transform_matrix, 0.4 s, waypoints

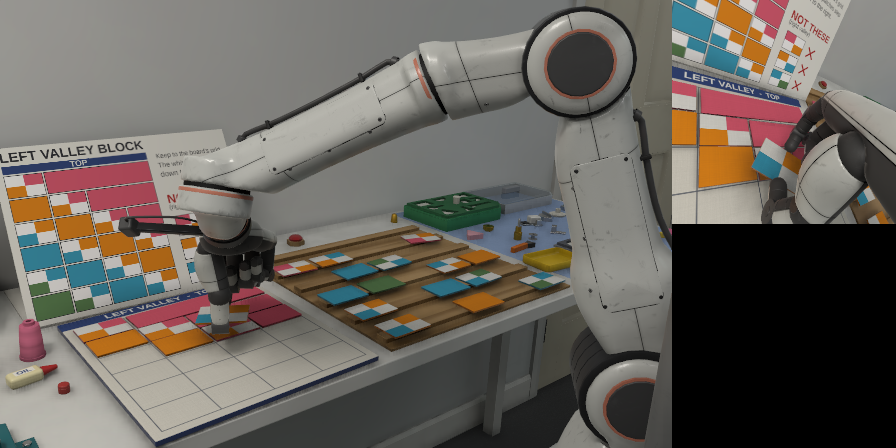R 575 223 46, 8 -8 -99, 81 -58 11, 26, tips 24 33 155, 24 97 157, 9 63 91, -14 60 82, -31 59 74. Base. Camera -243 666 479, 75 -60 -30, -62 -78 2
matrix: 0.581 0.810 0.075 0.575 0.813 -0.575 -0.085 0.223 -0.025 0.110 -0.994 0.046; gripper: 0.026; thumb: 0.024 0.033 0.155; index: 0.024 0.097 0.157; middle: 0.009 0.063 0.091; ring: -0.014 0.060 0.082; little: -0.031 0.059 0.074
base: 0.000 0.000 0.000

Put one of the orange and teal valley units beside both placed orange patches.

matrix: 0.189 0.975 0.119 0.589 0.982 -0.186 -0.035 0.321 -0.012 0.124 -0.992 0.036; gripper: 0.011; thumb: 0.024 0.037 0.154; index: 0.024 0.092 0.155; ring: -0.015 0.061 0.081; little: -0.030 0.058 0.075
